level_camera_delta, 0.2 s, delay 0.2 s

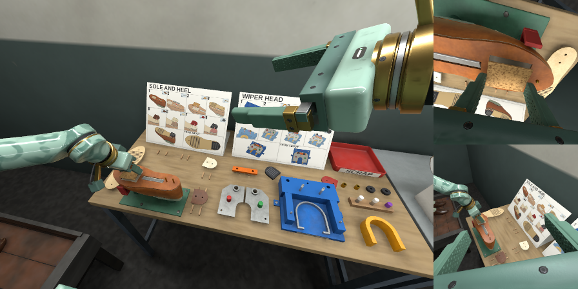R 67 111 234, -68 39 62, 56 -26 78, 110. L -297 471 369, 7 93 36, -98 0 20, 57. Base. Head 11 44. Camera 1428, 0 69 72, 100 0 0

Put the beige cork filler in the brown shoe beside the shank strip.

R500500500 L500511500500500500515 B500500500
